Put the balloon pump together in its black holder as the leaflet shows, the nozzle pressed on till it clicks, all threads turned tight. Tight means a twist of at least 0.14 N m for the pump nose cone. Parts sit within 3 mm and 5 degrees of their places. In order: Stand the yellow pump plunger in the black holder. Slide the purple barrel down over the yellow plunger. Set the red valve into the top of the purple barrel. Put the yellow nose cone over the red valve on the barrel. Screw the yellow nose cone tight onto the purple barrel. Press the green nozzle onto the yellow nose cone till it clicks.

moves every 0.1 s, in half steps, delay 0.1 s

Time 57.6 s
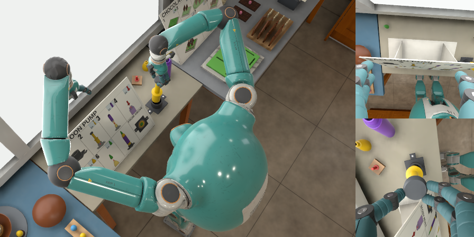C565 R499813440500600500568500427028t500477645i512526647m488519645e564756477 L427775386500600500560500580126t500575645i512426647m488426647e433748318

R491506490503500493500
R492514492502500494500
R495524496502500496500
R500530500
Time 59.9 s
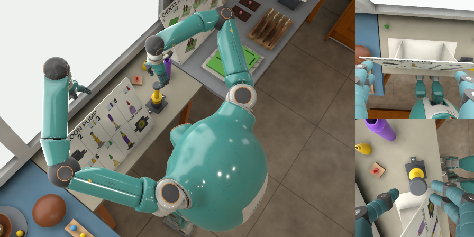C565 R499813443505600502568498427052t500464645i512535646m488534646e561756477 L427775386500600500560500580126t500575645i512426647m488426647e433748318

R527496591498500504500e566500508
R529506597
R528514594499500502500
R526524593499500502500
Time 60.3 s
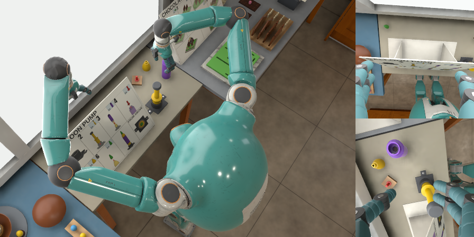C565 R505813462503600501568499427059t500461645i512538647m488537646e575757478 L427775386500600500560500580126t500575645i512426647m488426647e433748318

R524530588500500504500
R521534574
R516536554
R507534531500500500500
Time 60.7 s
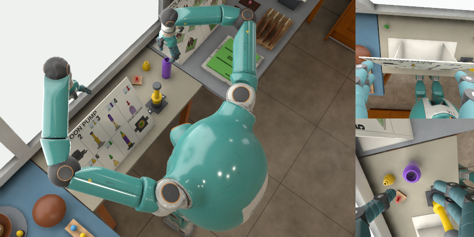C565 R510819479501600500568500427060t500461645i512538647m488537646e584760479 L427775386500600500560500580126t500575645i512426647m488426647e433748318

R502526512
R500514500
hold
hold
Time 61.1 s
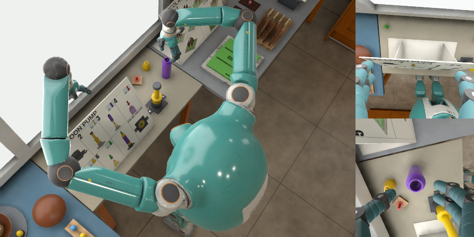C565 R510824482501600500568499427060t500461645i512538647m488537646e585763480 L427775386500600500560500580126t500575645i512426647m488426647e433748318

hold
R496512498499500502500
R495526496
R497540497
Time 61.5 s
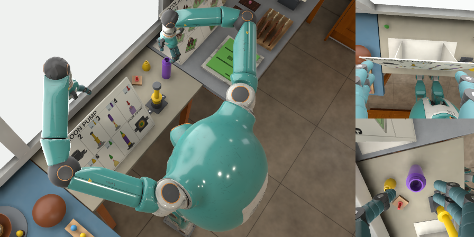C565 R510826481500600500568500427060t500461645i512538647m488537646e585763480 L427775386500600500560500580126t500575645i512426647m488426647e433748318

R497548497502500501500
R498550499e495510502
R500546500t500504500i500496500m500496500
R500534500t500503500i500497500m500498500
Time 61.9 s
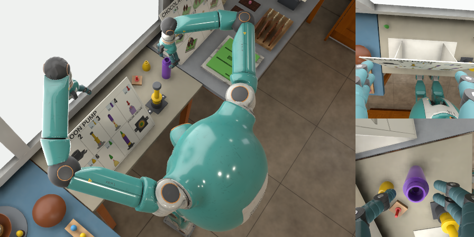C565 R510836481500600500568500427059t500461645i512538647m488537646e584766480 L427775386500600500560500580126t500575645i512426647m488426647e433748318

R500524500t500510499i500493499m500493499
R500512500t500502500i500498500m500499500
Rt500509499i500493499m500493500
Rt500498501i500500501m500501501
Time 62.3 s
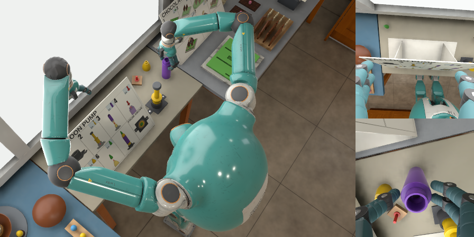C565 R510840481500600500568500427048t500468645i512533646m488533646e583767481 L427775386500600500560500580126t500575645i512426647m488426647e433748318

Rt500503500i500497500m500497500
Rt500504500i500496500m500496500
Rt500505500i500495500
Rt500504500i500495500m500495500
Rt500502500i500498500m500498500
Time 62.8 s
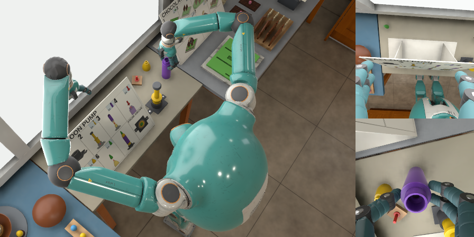C565 R510840481500600500568501427040t500472645i512529647m488529646e583767481 L427775386500600500560500580126t500575645i512426647m488426647e433748318

Rt500510497i500493498m500493498
Rt500518495i500487497m500488497
Rt500520493i500485496m500486496
Rt500520493i500484495m500485496
hold
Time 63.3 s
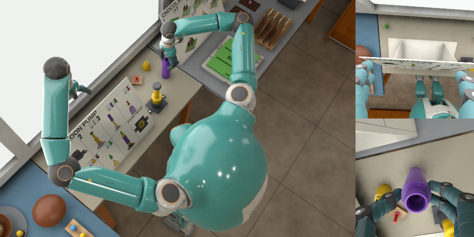C565 R510840481500600500568501427037t500474645i512528647m488527646e583767481 L427775386500600500560500580126t500575645i512426647m488426647e433748318

Rt500519494m500484496
Ri500484496
hold
R500498500
R500486500
R500472500
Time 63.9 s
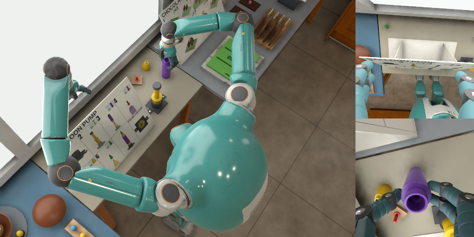C565 R510840481500600500568501427036t500474645i512528646m488527646e583767481 L427775386500600500560500580126t500575645i512426647m488426647e433748318

R500450496500494500500
R499434491500488500500
R498416480500484500500
R496408468498480499500
